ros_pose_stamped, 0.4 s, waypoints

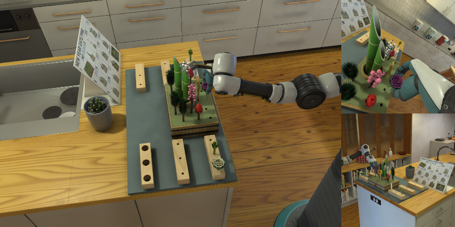R 650 -325 216, 14 0 -99, -1 -100 0, 39, tips 15 19 125, 24 74 125, 6 73 125, -10 42 59, -22 41 53. Base. Camera 773 577 1054, 3 -67 -74, -100 2 -6
pose: {position: {x: 0.6504, y: -0.3246, z: 0.2156}, orientation: {x: 0.998, y: -0.007, z: 0.068, w: 0.001}}
gripper: {position: 0.0391}
thumb: {thumb_x: 0.0145, thumb_y: 0.0191, thumb_z: 0.1245}
index: {index_x: 0.0236, index_y: 0.0737, index_z: 0.1254}
middle: {middle_x: 0.0063, middle_y: 0.0726, middle_z: 0.1251}
ring: {ring_x: -0.0104, ring_y: 0.0416, ring_z: 0.0590}
little: {little_x: -0.0218, little_y: 0.0409, little_z: 0.0534}
base: {forward: 0.0000, left: 0.0000, turn_left: 0.000}

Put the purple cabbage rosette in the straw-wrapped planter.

pose: {position: {x: 0.6514, y: -0.3240, z: 0.1819}, orientation: {x: 0.998, y: -0.012, z: 0.068, w: 0.000}}
gripper: {position: 0.0248}
thumb: {thumb_x: 0.0154, thumb_y: 0.0255, thumb_z: 0.1237}
index: {index_x: 0.0230, index_y: 0.0695, index_z: 0.1249}
middle: {middle_x: 0.0062, middle_y: 0.0704, middle_z: 0.1246}
ring: {ring_x: -0.0097, ring_y: 0.0410, ring_z: 0.0595}
little: {little_x: -0.0212, little_y: 0.0404, little_z: 0.0538}
base: {forward: 0.0002, left: 0.0006, turn_left: -0.001}
